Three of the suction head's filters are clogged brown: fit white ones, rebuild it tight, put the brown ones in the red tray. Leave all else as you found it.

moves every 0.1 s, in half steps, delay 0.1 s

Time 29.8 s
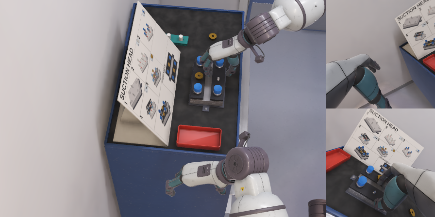C557 R544866521497600500401497511046t522525653i534591655m509592654e668818582 L518841396500600500600500492119t522514652i530370654m506370654e573826290

R500538500
R500532500t500503500i500497500m500498500
R499520498t500506500i500494500m500495500
R500506500i500494500
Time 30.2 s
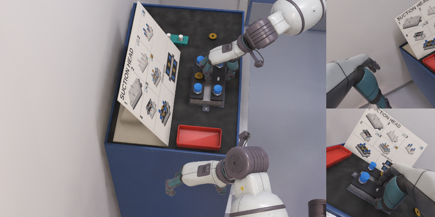C557 R544872521497600500401497511043t522526654i534589655m509590654e667821584 L518841396500600500600500492119t522514652i530370654m506370654e573827290

Rt500504499i500498499m500499500
Rt501512498i499495499m500497499
Rt501519496i499492498m499493498
Rt502520496i499491498m499492498
R500500500t502520496i499489498m499491498
R500488500
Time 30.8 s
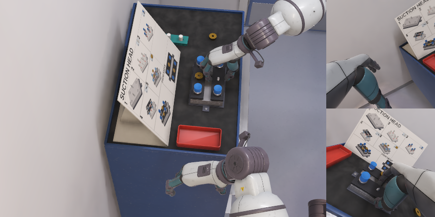C557 R544873521497600500401497511040t521528653i534589655m509589654e667822584 L518841396500600500600500492119t522514652i530370654m506370654e573827290

R501472502
R500462500t502520495
R500458500
R500460500
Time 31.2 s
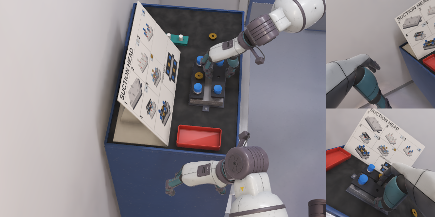C557 R544866521497600500401497511040t522528653i534588655m509589655e668818583 L518841396500600500600500492119t522514652i530370654m506370654e573827290

R500460500
R500460500
R500462500
R500476500
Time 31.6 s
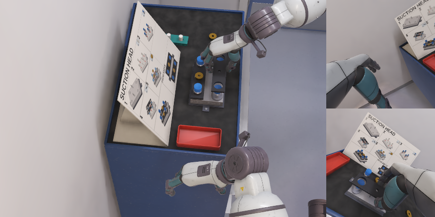C557 R544859521497600500401497511040t522528653i534588655m509589655e668815581 L518841396500600500600500492119t522514652i530370654m506370654e573827290

hold
hold
hold
hold
R500498521
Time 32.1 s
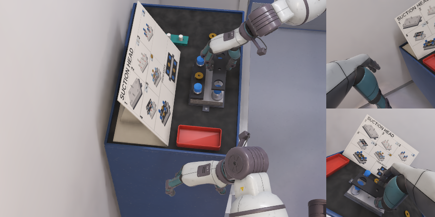C557 R544857521497600500401497511040t522528653i534588655m509589655e669814581 L518841396500600500600500492119t522514652i530370654m506370654e573827290

R499496546
R499500578
R499504599
R498508609
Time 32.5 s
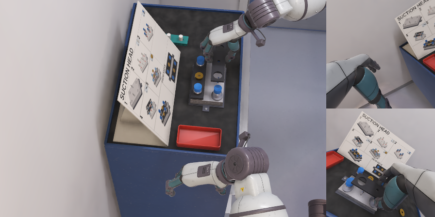C557 R543857535497600500401497511040t522528653i534588655m509589655e672826585 L518841396500600500600500492119t522514652i530370654m506370654e573827289

R496510612502502499500
R496514612
R498518609
R499532607501500498500
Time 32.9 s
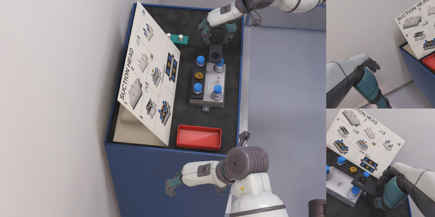C557 R542859558496600499401496511040t522528653i534588655m509589655e672848589 L518841396500600500600500492119t522514652i530370654m506370654e573827289

R497546601
R498558590e484612496
R499564573e491596492
R500558548e493570492
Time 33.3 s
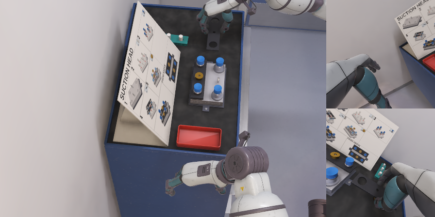C557 R542870577497600499401497511040t522528653i534588655m509589655e668872588 L518841396500600500600500492119t522514652i530370654m506370654e573827289

R501546523504502499500
R500526508
hold
hold
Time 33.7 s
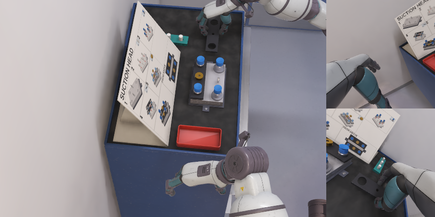C557 R542877580497600500401497512040t522528653i534589655m509589655e668879587 L518841396500600500600500492119t522514652i530370654m506370654e573827290

hold
hold
R500504500
R500508500
R500510500
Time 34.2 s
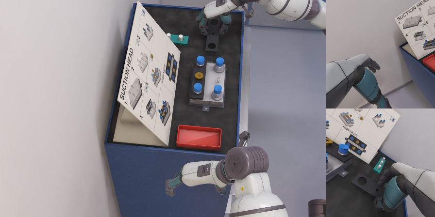C557 R542877580497600501401497512040t522528653i534589655m509589655e668880587 L518841396500600500600500492119t522514652i530370654m506370654e573827290

R500508500
R500508500
R500500500
Rt501519496m500491497
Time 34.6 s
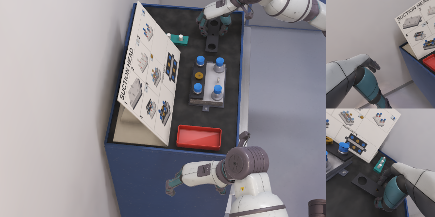C557 R542878580497600501401497512040t522528653i534589655m509589655e668881587 L518841396500600500600500492119t522514652i530370654m506370654e573827290

R500500500
hold
hold
hold
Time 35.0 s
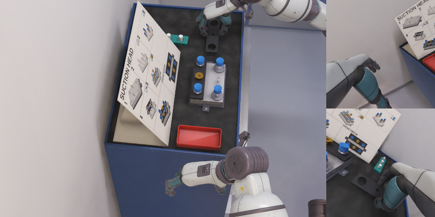C557 R542878580497600501401497512040t521528653i534588655m509589654e668880587 L518841396500600500600500492119t522514652i530370654m506370654e573827290

Rt501513498i499493499m500494498
Rt500503500i500498500m500499500
Rt500499500i500501500m500501500
hold
Ri500501500m500501500
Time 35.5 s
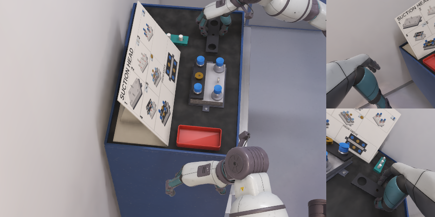C557 R542878580497600501401497512044t521525653i534590655m509590654e668880587 L518841396500600500600500492119t522514652i530370654m506370654e573827290

Rt500500499i500501500m500501500
Rt500497500i500504500m500504500
Rt500496500i500505500m500504500
Ri500503500m500502500
Rt500499500
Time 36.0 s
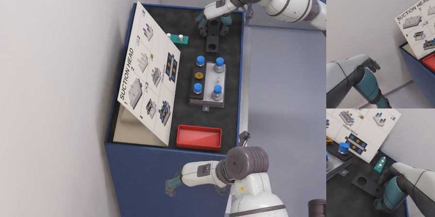C557 R542878580497600501401497512051t521523653i534594655m509594655e668880587 L518841396500600500600500492119t522514652i530370654m506370654e573827290

R499494498i500499500
R501472496
R501452483t500503500i500496500m500497500
R504444451t500505500i500493500m500495500
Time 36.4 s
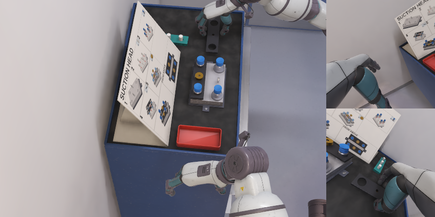C557 R542875579497600501401497512051t521522653i534594655m509594655e668875588 L518841396500600500600500492119t522514652i530370654m506370654e573827290

R505448419t500505500m500495500
R506454402t500504500i500494500m500495500
R506458396t500504500m500495500
R507460393t500504500
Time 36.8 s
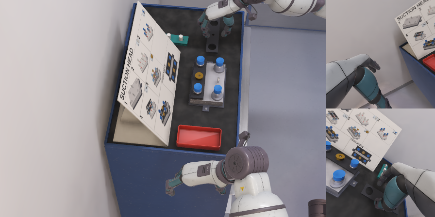C557 R543865563498600501401498512039t521527653i534586655m509587655e671855589 L518841396500600500600500492119t522514652i530370654m506370654e573827290

R507460393498498501500i499498499
R508464395i500500499m500501500
R506474404m500501500
R504492430i500501500m500501500
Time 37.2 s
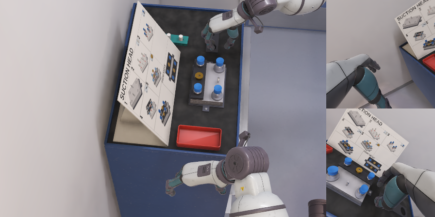C557 R545857541498600502401498512033t521531653i534584654m509585655e673827585 L518841396500600500600500492119t522514652i530370654m506370654e573827290

R501502456m500499500
R501506481
hold
R500500500
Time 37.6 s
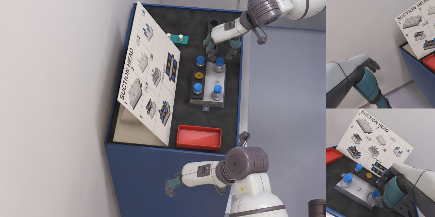C557 R546857533498600501401498511033t521531653i534585654m509585655e673824584 L518841396500600500600500492119t522514652i530370654m506370654e573827290

hold
hold
R500518500
R498534501499500502500
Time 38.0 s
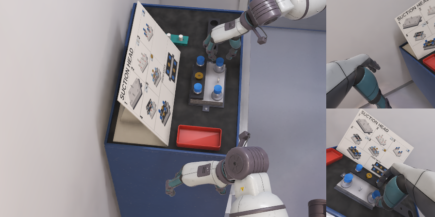C557 R546858533498600501401498511033t521531653i534585654m509585655e673825584 L518841396500600500600500492119t522514652i530370654m506370654e573827290

R499546502
R501546502t500502500i500499500m500498500
R500542500t500505500i500496500m500495500
R499536498t500505500i500492500m500495500
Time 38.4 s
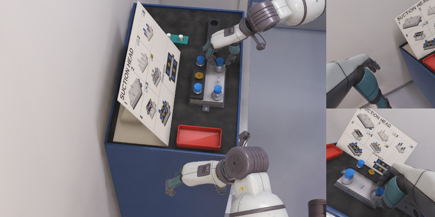C557 R545867533497600500401497511030t521533653i534584654m509583655e672833587 L518841396500600500600500492119t522514652i530370654m506370654e573827290

R499524498t500505500i500496500m500495500
R500510500t500504500i500496500m500495500
Rt500503499i500499500m500499499
Rt501509498i499496499m500497498
Rt501515496i499494498m499494497
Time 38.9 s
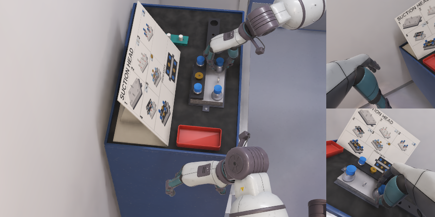C557 R545870533497600500401497511022t522536653i534579654m509579654e672836587 L518841396500600500600500492119t522514652i530370654m506370654e573827290

Rt501516495i499493497m499493497
R500498500i499492498m499492498
R500484500t501515496m500492497
R500464500
R500446500
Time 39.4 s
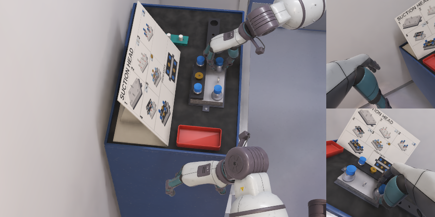C557 R545868533497600500401497511020t522538653i534578654m509579654e672833587 L518841396500600500600500492119t522514652i530370654m506370654e573827290

R500436500
R500440500
R500450500
R500472500
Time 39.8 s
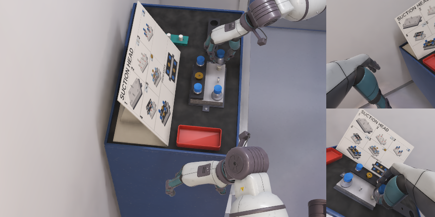C557 R545856533497600500401497511020t522538653i534578654m509578654e673824584 L518841396500600500600500492119t522514652i530370654m506370654e573827290

hold
hold
hold
R500522500e498522507
